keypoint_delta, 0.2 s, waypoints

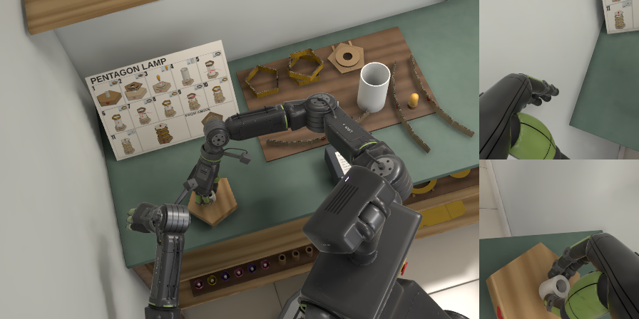R -244 1664 749, -1 100 0, -50 0 -87, 18, tips 15 29 124, 24 61 126, 5 63 126, -10 43 56, -22 42 51. L -359 1496 594, 0 100 0, 87 0 -48, 96, tips 15 12 123, 21 -106 124, 4 -106 125, -13 -107 122, -28 -104 102. Base. Camera 1740, -8 88 46, 100 9 0

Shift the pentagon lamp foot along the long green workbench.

R500512499492500489509500514t502523492i498488496m500487494r500499500l501500500 L501500500499500499499499499 B500500500
